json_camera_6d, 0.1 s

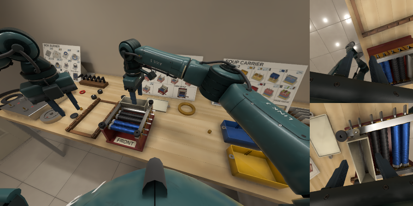R -84 -28 495, 0 75 66, -26 64 -72, 62. L -309 23 373, 0 74 67, 73 -46 51, 36. Base. Head 0 42. Camera 490, 0 -74 -67
{"right": {"position": [-0.084, -0.028, 0.495], "rotation": [0.966, 0.173, -0.193, -0.259, 0.641, -0.722], "gripper": 0.062}, "left": {"position": [-0.309, 0.023, 0.373], "rotation": [-0.685, -0.487, 0.542, 0.729, -0.456, 0.511], "gripper": 0.036}, "base": [0.000, 0.000, 0.000], "head": [-0.001, 0.733]}

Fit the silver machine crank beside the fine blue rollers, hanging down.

{"right": {"position": [-0.076, -0.038, 0.486], "rotation": [0.978, 0.133, -0.160, -0.208, 0.651, -0.730], "gripper": 0.034}, "left": {"position": [-0.309, 0.023, 0.373], "rotation": [-0.685, -0.487, 0.542, 0.729, -0.456, 0.511], "gripper": 0.036}, "base": [0.000, 0.000, 0.000], "head": [-0.001, 0.733]}
